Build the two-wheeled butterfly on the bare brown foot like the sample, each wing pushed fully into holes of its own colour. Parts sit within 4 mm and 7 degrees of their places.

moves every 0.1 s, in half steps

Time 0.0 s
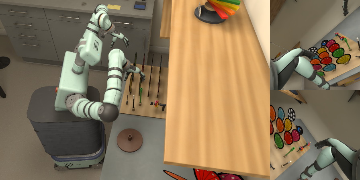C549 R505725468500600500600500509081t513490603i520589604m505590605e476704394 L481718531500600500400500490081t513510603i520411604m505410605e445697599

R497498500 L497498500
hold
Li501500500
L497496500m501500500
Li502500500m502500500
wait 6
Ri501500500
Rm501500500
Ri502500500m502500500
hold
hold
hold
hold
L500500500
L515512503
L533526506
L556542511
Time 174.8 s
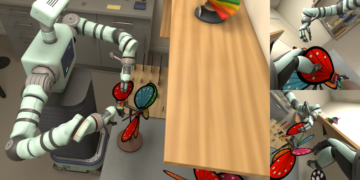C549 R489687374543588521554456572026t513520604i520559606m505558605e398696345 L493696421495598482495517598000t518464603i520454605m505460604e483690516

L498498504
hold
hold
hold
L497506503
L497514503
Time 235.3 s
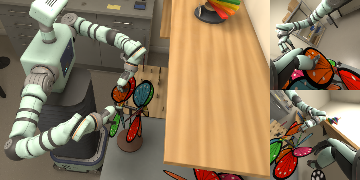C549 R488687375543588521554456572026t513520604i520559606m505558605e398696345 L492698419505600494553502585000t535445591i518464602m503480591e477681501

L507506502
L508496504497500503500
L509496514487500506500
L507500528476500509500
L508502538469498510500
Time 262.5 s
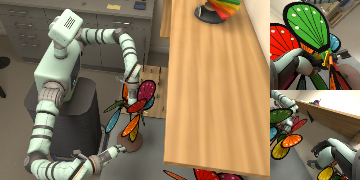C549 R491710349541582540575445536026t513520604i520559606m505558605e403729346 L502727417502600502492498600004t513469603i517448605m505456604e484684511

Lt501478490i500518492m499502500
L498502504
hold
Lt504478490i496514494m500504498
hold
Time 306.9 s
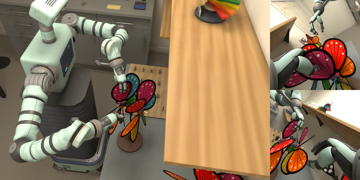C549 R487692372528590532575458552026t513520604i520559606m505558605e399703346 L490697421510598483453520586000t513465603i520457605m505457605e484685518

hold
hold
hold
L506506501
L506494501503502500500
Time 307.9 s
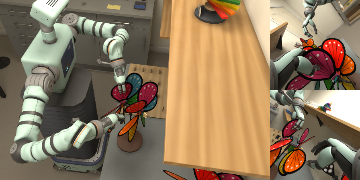C549 R487692372528590532575459552026t513520604i520559606m505558605e399703346 L490697420514599491469513594000t514465602i520456605m505457605e483682515

L490504500515532487500
L490504503514530486500
L490504503513530484500
L488506505513530484500
L487506506513530484500
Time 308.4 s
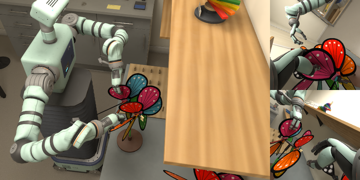C549 R487692372528590532575459552026t513520604i520559606m505558605e399703346 L488698420527596499502501600000t514465602i520456605m505457605e482682512

L486508509512532483500
L486508511509532482500
L489508515509530482500e500516497
L490508516509530482500
L490510516508530481500
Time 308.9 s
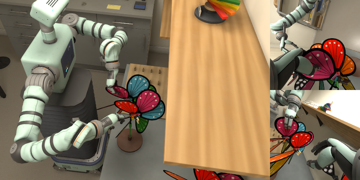C549 R487692372528590532575459552026t513520604i520559606m505558605e399703346 L485700423542591497531489595000t514465602i520456605m505457605e482684512

L491510518505530481500
L491510520505530481500
L491512520503530479500e507498525
L494512521502530480500e507498525
L496512524500530482500
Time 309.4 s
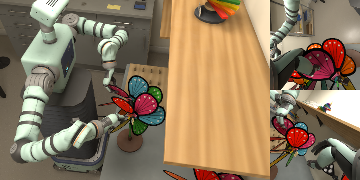C549 R487692372528590532575459552026t513520604i520559606m505558605e399703346 L483703427557581486553477581000t514465602i520456605m505457605e484686518

L499512524500530482500
L501512523499528483500
L500508518499522486500
L500506513500514490500
L501502507499506496500
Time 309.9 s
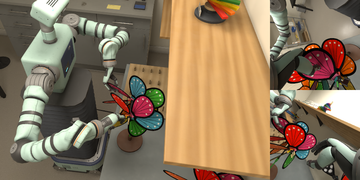C549 R487692372528590532575459552026t513520604i520559606m505558605e399703346 L483706431563572472566469568000t514465602i520456605m505457605e485692524

hold
L498498501500500500500
hold
hold
Lt504469480i495518490m498517489
Lt500494498i499503499m500503499
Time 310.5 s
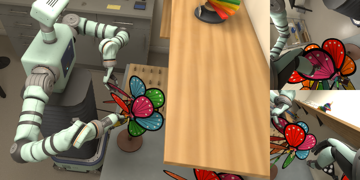C549 R487692372528590532575459552026t513520604i520559606m505558605e399703346 L483706432563572471567468567000t514465602i520456605m505457605e485693524

Lt500501500i500499500m500499500
Lt500501500i500499500m500499500
Lt500501499i500498499m500499499
Lt500501499i500498499m500498499
Lt500507500i500492499m500491499
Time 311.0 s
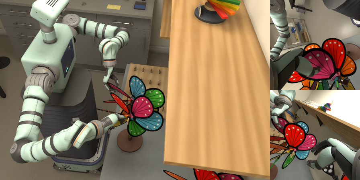C549 R487692372528590532575459552026t513520604i520559606m505558605e399703346 L484706432563572471567468567002t514468603i520453605m506454605e485693524

Lt500512501i500490500m499488499
Lt499510502m500491501
Lt499505502m500496501
L497496503
L495494504t500499500
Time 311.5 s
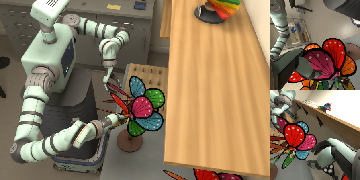C549 R487692372528590532575459552026t513520604i520559606m505558605e399703346 L483706432563572471567468567023t513479605i520443605m505443606e485693524

L491492505
L487488506
L479482506
L469472507
L458464509
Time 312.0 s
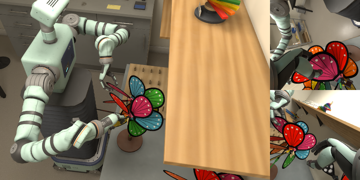C549 R487692372528590532575459552026t513520604i520559606m505558605e399703346 L478702433563571471567468567022t513478604i520443605m505443606e485689524

L451458509
L446454513498498501500
L445450524497494503500
L454456538497486505500
L475472554494476508500e502470537
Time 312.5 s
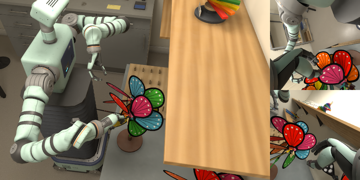C549 R487692371528590533575458552026t513520604i520559606m505558605e399703346 L465690439564572474562472573022t513478604i520443605m505443606e485675526

L499492565490468510500e506494555
L521512570489466512500
L540528571490468510500
L556542565493472511500
L564552559495476509500
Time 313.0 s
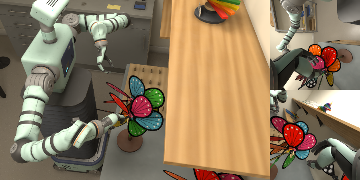C549 R487692372528590532575459552026t513520604i520559606m505558605e399703346 L475698458562577486540485590022t513478604i520443605m505443606e486680545

L565556558494476508500
L565556558494474508500e485574567
L564558556494472508500
L557558551491470508500
L546554543491468508500
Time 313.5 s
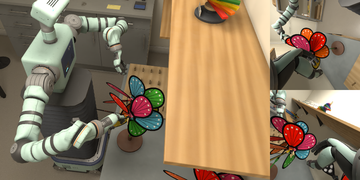C549 R487692372528590532575459552026t513520604i520559606m505558605e399703346 L493715472558581495516495599022t513478604i520443605m505443606e481699564

L532552533490466510500
L520548525490466510500
L514542520490466510500
L508540516490466510500
L503540513490466510500
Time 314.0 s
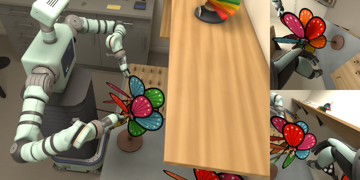C549 R487692371528590532575459552026t513520604i520559606m505558605e399703346 L498728478548587505483504598022t513478604i520443605m505443606e476710569

L499536511490466510500e488538495
L498534510490466510500
L496534508490466510500
L495536507489466509500
L495536507489466509500
